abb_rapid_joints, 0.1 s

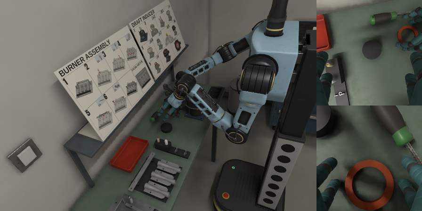R joints 50 17 -74 72 56 -51 82, 534 32 23, 25 43 -87, 86 -51 0, 90, tips 19 -53 131, 19 53 131, -19 54 131, -19 -54 131. L joints 2 -2 -3 134 4 -106 81, 448 191 184, 49 -13 -87, -24 -97 1, 112, tips 19 66 131, 19 -66 131, -19 -66 131, -19 65 131. Torso joints 781. Base. Camera 44 921 876, 43 -66 -62, -88 -45 -13
T_ROB_R: MoveAbsJ [49.8,16.5,-74.4,72.3,56.4,-51.1,82.3], vmax, fine, tool0;
T_ROB_R: g_MoveTo 89.8;
T_ROB_R: Set_thumb [18.5,-52.9,131.0];
T_ROB_R: Set_index [18.6,53.1,131.3];
T_ROB_R: Set_middle [-18.6,54.2,131.2];
T_ROB_R: Set_ring [-18.6,-53.8,131.1];
T_ROB_L: MoveAbsJ [1.7,-2.5,-3.1,134.1,3.7,-106.3,81.0], vmax, fine, tool0;
T_ROB_L: g_MoveTo 111.7;
T_ROB_L: Set_thumb [18.5,66.3,131.2];
T_ROB_L: Set_index [18.6,-66.1,130.7];
T_ROB_L: Set_middle [-18.6,-66.0,131.1];
T_ROB_L: Set_ring [-18.6,65.4,131.5];
Set_torso [781.4];
Set_base [0.0,0.0,0.0];

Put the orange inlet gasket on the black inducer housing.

T_ROB_R: MoveAbsJ [49.7,16.5,-74.5,72.2,56.1,-50.9,82.5], vmax, fine, tool0;
T_ROB_R: g_MoveTo 80.3;
T_ROB_R: Set_thumb [18.5,-46.6,131.0];
T_ROB_R: Set_index [18.6,48.2,131.3];
T_ROB_R: Set_middle [-18.6,49.2,131.2];
T_ROB_R: Set_ring [-18.6,-48.0,131.0];
T_ROB_L: MoveAbsJ [1.9,-2.5,-3.1,134.1,3.7,-106.4,81.0], vmax, fine, tool0;
T_ROB_L: Set_index [18.6,-66.0,130.8];
T_ROB_L: Set_middle [-18.6,-65.6,131.5];
T_ROB_L: Set_ring [-18.6,65.7,131.3];
Set_base [0.0,-0.2,0.0];
